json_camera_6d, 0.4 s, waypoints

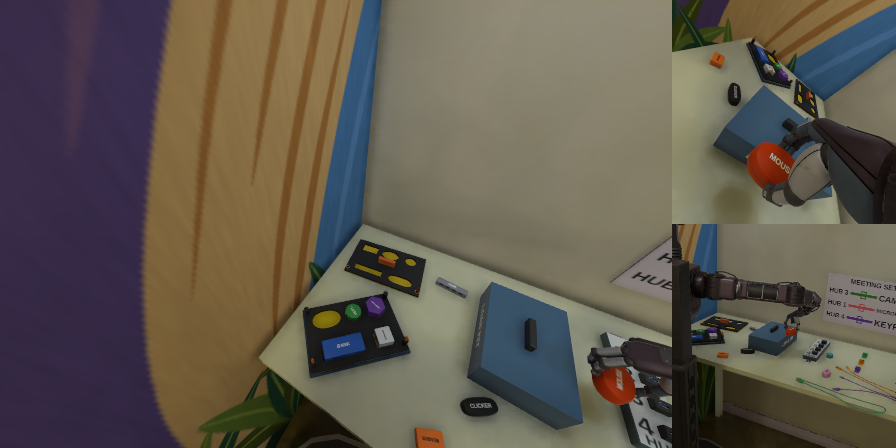R 523 288 414, 1 76 65, -76 -42 50, 44, tips 12 12 104, 20 68 105, 6 68 105, -8 35 48, -18 34 43. Base. Camera 1395, 0 -76 -65
{"arm": {"position": [0.523, 0.288, 0.414], "rotation": [-0.653, 0.497, -0.572, -0.758, -0.419, 0.500], "gripper": 0.044, "thumb": [0.012, 0.012, 0.104], "index": [0.020, 0.068, 0.105], "middle": [0.006, 0.068, 0.105], "ring": [-0.008, 0.035, 0.048], "little": [-0.018, 0.034, 0.043]}, "base": [0.000, 0.000, 0.000]}

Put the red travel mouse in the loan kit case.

{"arm": {"position": [0.427, 0.254, 0.424], "rotation": [-0.733, 0.443, -0.516, -0.680, -0.476, 0.558], "gripper": 0.029, "thumb": [0.013, 0.026, 0.103], "index": [0.019, 0.061, 0.104], "middle": [0.005, 0.060, 0.103], "ring": [-0.009, 0.036, 0.047], "little": [-0.018, 0.035, 0.043]}, "base": [0.000, 0.000, 0.000]}
